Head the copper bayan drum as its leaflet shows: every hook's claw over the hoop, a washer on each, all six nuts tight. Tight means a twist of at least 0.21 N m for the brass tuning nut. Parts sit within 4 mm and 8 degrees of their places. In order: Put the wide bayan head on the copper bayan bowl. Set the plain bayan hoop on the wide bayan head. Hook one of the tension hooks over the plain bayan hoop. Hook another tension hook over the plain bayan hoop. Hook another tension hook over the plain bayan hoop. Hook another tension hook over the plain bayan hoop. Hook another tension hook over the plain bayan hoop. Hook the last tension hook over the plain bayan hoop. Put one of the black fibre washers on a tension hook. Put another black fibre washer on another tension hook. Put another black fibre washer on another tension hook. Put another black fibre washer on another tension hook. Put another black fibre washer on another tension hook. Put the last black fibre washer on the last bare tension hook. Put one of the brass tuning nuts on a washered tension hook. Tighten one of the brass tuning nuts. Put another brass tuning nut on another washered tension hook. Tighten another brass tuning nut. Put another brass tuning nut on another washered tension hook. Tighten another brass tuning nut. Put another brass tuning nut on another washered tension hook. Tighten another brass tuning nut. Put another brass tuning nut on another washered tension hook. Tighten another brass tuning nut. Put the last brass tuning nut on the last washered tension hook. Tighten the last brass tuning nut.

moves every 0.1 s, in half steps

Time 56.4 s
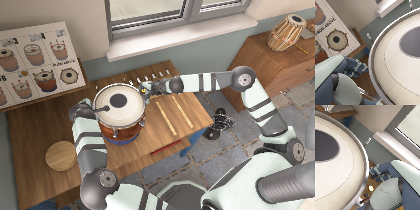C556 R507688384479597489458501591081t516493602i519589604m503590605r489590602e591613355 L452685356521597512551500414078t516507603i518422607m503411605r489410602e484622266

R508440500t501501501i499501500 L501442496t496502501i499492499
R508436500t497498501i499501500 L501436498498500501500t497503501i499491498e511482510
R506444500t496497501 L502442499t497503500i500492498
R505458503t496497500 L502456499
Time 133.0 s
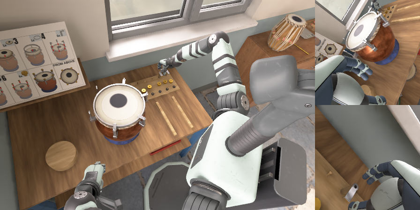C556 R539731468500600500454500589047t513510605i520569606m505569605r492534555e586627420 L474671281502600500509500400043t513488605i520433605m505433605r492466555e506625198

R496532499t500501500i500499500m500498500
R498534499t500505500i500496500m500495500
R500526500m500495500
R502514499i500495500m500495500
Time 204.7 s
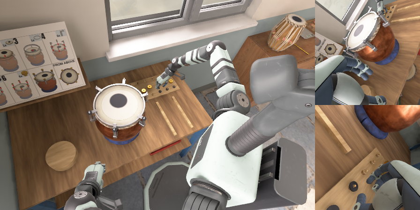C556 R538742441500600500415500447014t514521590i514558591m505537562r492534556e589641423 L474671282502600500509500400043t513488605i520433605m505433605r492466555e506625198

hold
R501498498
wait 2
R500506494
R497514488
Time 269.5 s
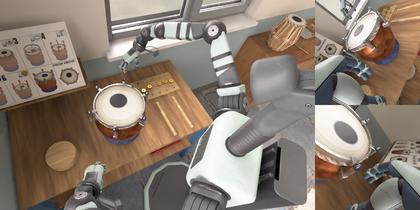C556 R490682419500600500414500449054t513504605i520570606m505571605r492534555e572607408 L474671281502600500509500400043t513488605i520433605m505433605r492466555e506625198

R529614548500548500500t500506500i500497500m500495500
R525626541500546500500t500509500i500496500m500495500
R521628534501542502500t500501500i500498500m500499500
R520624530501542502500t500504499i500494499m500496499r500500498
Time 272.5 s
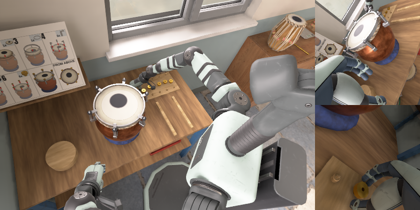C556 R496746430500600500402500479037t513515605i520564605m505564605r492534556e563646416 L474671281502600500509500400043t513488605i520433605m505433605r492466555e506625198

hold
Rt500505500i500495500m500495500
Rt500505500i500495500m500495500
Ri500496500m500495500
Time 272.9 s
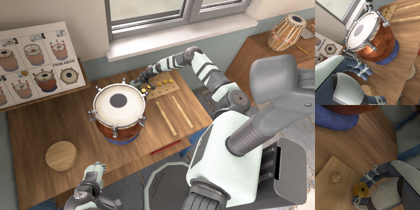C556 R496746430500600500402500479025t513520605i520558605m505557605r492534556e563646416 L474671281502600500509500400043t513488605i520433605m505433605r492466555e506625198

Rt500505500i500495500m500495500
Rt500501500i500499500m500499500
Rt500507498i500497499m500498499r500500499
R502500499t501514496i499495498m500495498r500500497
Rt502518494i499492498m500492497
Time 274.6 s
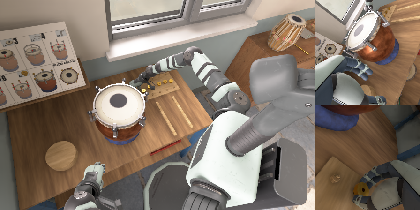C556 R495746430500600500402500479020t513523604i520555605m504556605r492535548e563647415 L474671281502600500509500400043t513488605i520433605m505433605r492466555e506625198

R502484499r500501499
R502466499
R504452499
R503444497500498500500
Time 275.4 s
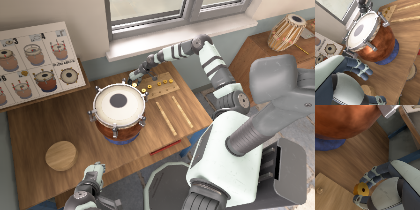C556 R495722428500600501403500474020t512523604i520555605m504556605r492536547e568629416 L474671281502600500509500400043t513488605i520433605m505433605r492466555e506625198

R500386484500490500500
R499374482500488500500
R499370480499486498500
R498372478499486498500
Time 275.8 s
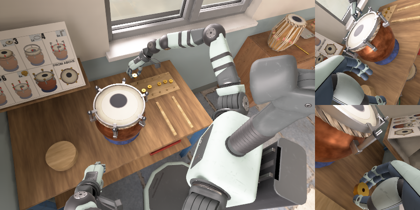C556 R494695424500600500406500465020t512523604i520555605m504556605r492536547e575614413 L474671281502600500509500400043t513488605i520433605m505433605r492466555e506625198

R495374466500486500500
R493382448500486500500
R489402424499486498500
R483424401499484498500
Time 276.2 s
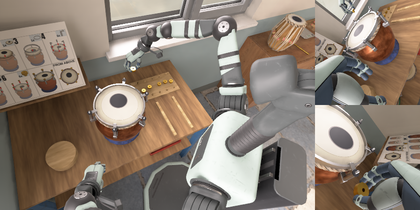C556 R492672411500600500411500455020t512523604i520555605m504556605r492536547e578601405 L474671281502600500509500400043t513488605i520433605m505433605r492466555e506625198

R479452386500484500500e488470470
R477478378500486500500
R476494374500486500500
R478502374500486500500
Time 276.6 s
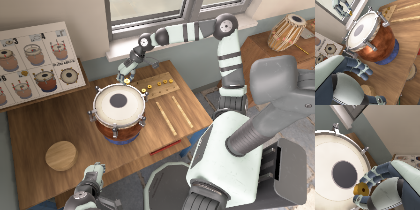C556 R486668384500600501416500446020t512523604i520555605m504556605r492536547e574594398 L474671281502600500509500400043t513488605i520433605m505433605r492466555e506625198

R477506372500488500500
R478504374500488500500
R479504379498488501500
R479504388498488501500
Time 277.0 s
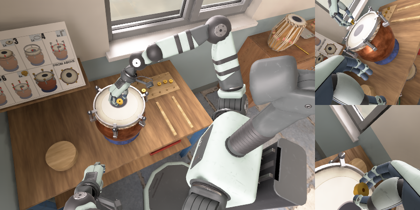C556 R481669357501600500421501438020t512523604i520555605m504556605r492536547e565591389 L474671281502600500509500400043t513488605i520433605m505433605r492466555e506625198

R482504399501490502500
R486504413501492502500
R490506428498494501500e466508474
R492508444498494501500e470512481
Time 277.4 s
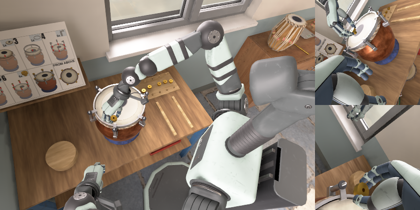C556 R477671339500600500425500434020t512523604i520555605m504556605r492536547e556591380 L474671281502600500509500400043t513488605i520433605m505433605r492466555e506625198

R495514464
R499518480
hold
R504502499
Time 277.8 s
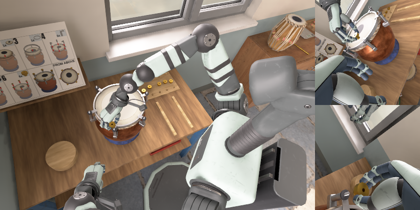C556 R477674335500600500426500433020t512523604i520555605m504556605r492536547e553593378 L474671281502600500509500400043t513488605i520433605m505433605r492466555e506625198

R502498501
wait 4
R505498503
hold
hold
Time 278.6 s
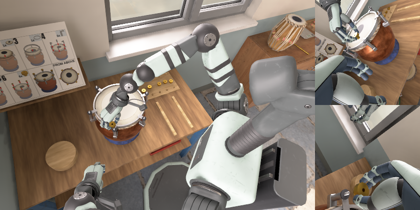C556 R477674335500600500426500433020t512523604i520555605m504556605r492536547e553593378 L474671281502600500509500400043t513488605i520433605m505433605r492466555e506625198

hold
R504500501t502516495m501491496r499501499
R508500500501498502500
R513502501
R515502500499500502500
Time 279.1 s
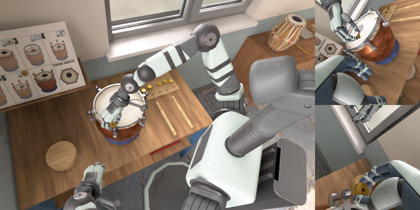C556 R478674335499600500426500432020t513523605i520555605m506555605r491537546e554593378 L474671281502600500509500400043t513488605i520433605m505433605r492466555e506625198

R515504500
R513506501
R508506500
R502506499
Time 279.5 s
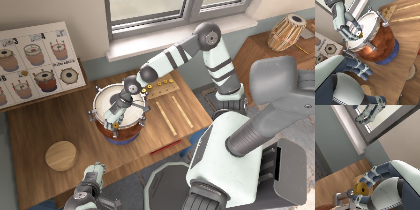C556 R480675335498600500426499433020t513523605i520555605m506555605r491537546e554593379 L474671281502600500509500400043t513488605i520433605m505433605r492466555e506625198

R498506501
R498506501
R498504501
hold
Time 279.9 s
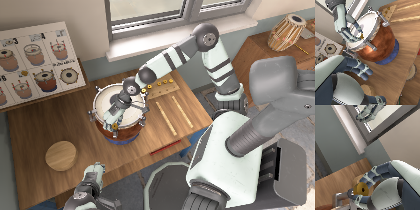C556 R479677335499600500426499433020t513523605i520555605m506555605r491537546e553593379 L474671281502600500509500400043t513488605i520433605m505433605r492466555e506625198

R501500502
R501502502
R500504500
R502504499
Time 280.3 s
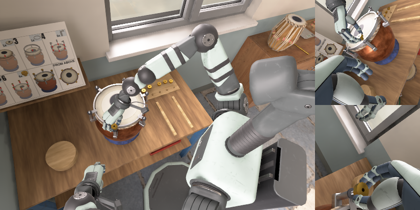C556 R478678335499600500426499433020t513523605i520555605m506555605r491537546e552594379 L474671281502600500509500400043t513488605i520433605m505433605r492466555e506625198

R504506501
R504506501
R502504501
R502502501
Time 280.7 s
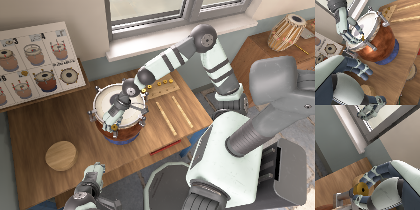C556 R478679335498600500426499433020t513523605i520555605m506555605r491537546e552595379 L474671281502600500509500400043t513488605i520433605m505433605r492466555e506625198

hold
hold
Rt501513496i498493498m499493497
R504498501t500505499i499497499m500497499
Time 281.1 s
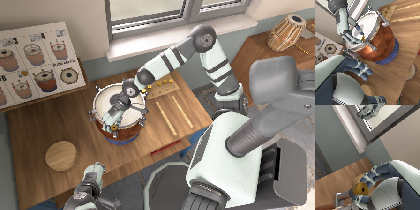C556 R478679335499600500426499433021t513523604i520556605m505556605r491537546e552595379 L474671281502600500509500400043t513488605i520433605m505433605r492466555e506625198

Rt500499500i501500500m501500500
Ri500501500m501500500
Rt500499500i500501500m500501500
Rt500499500
Rt500497500i500502500m500502500
Rt500496500i500504500m500504500
Rm500504499
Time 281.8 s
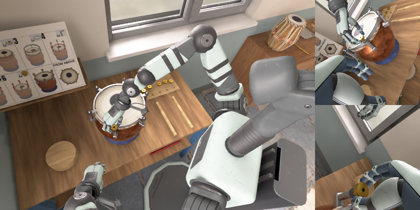C556 R478679335499600500426499433028t513519605i520559605m506559605r491537546e552595379 L474671281502600500509500400043t513488605i520433605m505433605r492466555e506625198

Rm500502500r500499502
R502498499r501498505
R506500482m499500500r501498506
R512500466501500498500t500503500i500498500m499499500r501498507
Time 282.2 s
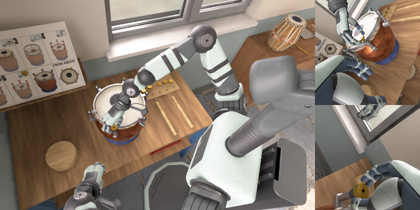C556 R478679333499600499426499433032t513517605i520561605m506561605r492535551e551594378 L474671281502600500509500400043t513488605i520433605m505433605r492466555e506625198

R526500481t500502500i500499500r500499505
R534500510t500506499i499497499m500497499r500500502
R500498548t500501500i500498500m500499500r500500501
R457498567i500499500
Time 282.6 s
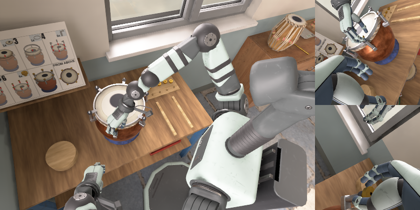C556 R482679334499600500427500432027t513521604i520559605m506563606r492534555e553593379 L474671281502600501509500400043t513488605i520433605m505433605r492466555e506625198

R447502543t500503499i500498500m499495499
R463504499t500508498i498491498m499493498r500500498
R505498455t501511497i499492498m500494498
R545496441r500500497
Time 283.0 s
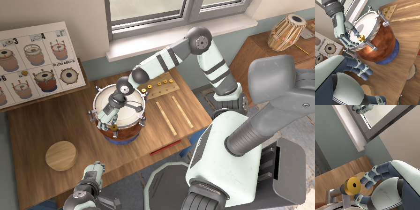C556 R474680336500600500426500433018t510525603i520555604m505557604r492534554e549596377 L473671282502600500509500400043t513488605i520433605m505433605r492466555e506625198

R560496462t503496501i500503501m500502501r500500502
R553496490t508499502i500504502m500502502
R503498536t508500501
R453500566t502499501
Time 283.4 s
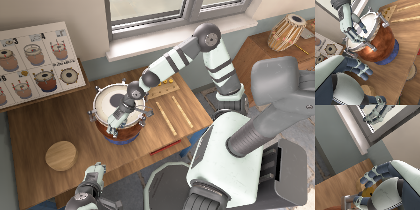C556 R482679333499600500427500432026t511521604i520558606m506561606r492534555e553593378 L475671280502600501509501400043t513488605i520433605m505433605r492466555e506625198

R440502549
R462504506i499496499
R508500459e488502485
R546496438
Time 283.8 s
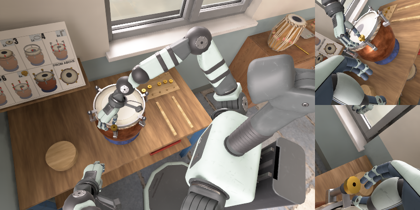C556 R474680336500600500426500432025t512520605i520558606m505558606r492534556e549596378 L473671282502600500509500400043t513488605i520433605m505433605r492466555e506625198

R559496464
R547496498
R499500546
R454500568
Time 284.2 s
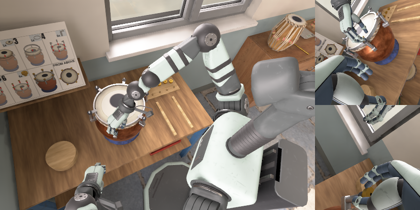C556 R482679333499600500427500432026t512520605i520557605m506561606r492534556e553594380 L474671281502600501509501400043t513488605i520433605m505433605r492466555e506625198

R442502548
R463504501m499495498
R507500457m500499499
R547496440
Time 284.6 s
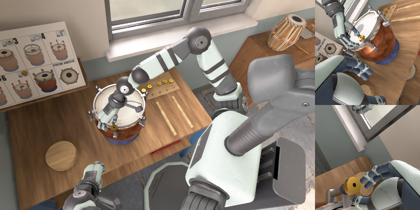C556 R474680335500600500426500433025t512520605i520558605m505557605r492534556e549596378 L473671282502600500509500400043t513488605i520433605m505433605r492466555e506625198

R557496465
R547498498t506506499
R499498546
R454500568
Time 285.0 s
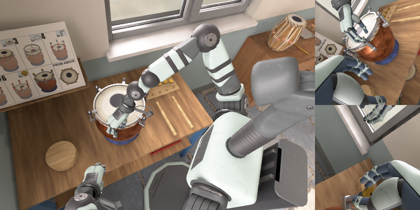C556 R482679333499600500427500432026t513521604i520558605m506562606r492534556e553594379 L474671281502600501509501400043t513488605i520433605m505433605r492466555e506625198

R444502546
R465504501m499495499
R507498457m500499500
R544496439
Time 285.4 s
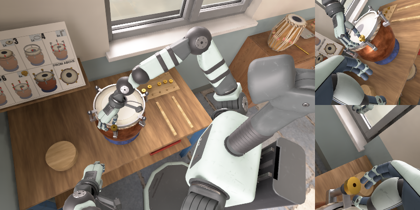C556 R474680336500600500426500433024t512521604i520558605m505557605r492534556e549596377 L473671282502600500509500400043t513488605i520433605m505433605r492466555e506625198

R542496454
Rt507506500
R503500497
Rt500501500
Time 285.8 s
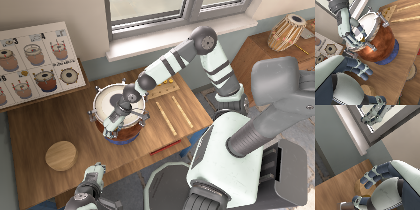C556 R479680329499600501426500433024t513521604i520558605m505557605r492534556e550594375 L474671281502600501509500400043t513488605i520433605m505433605r492466555e506625198

R503500505
R520498511
R533498523
R501498545
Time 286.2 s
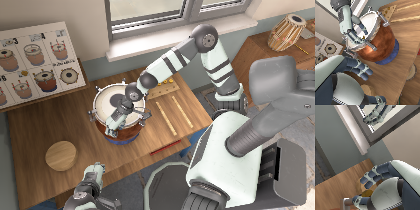C556 R482680332500600500426500433024t513521604i520558605m505557605r492534556e553593378 L474671281502600500509500400043t513488605i520433605m505433605r492466555e506625198

R457498565
R444500546
R461504502m499494499e473520491
R505500457m500499500
